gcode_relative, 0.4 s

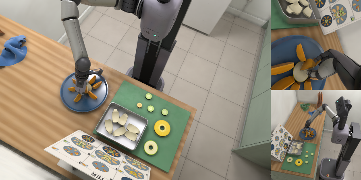R 491 -204 65, -26 -19 -95, 93 21 -30, 17, tips 13 18 105, 13 59 105, 5 37 62, -8 34 56. Base. Camera 800 160 1016, -42 -11 -90, -44 89 10

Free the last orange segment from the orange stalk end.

G91 G1 X0.0 Y0.0 Z0.0 A0.0 B0.0 C0.0 S10.8
M100 (thumb) 0.1 3.4 -0.8
M100 (index) 0.0 -4.5 -0.7
M100 (middle) 0.0 0.0 -1.1
M100 (ring) 0.0 0.0 -1.1
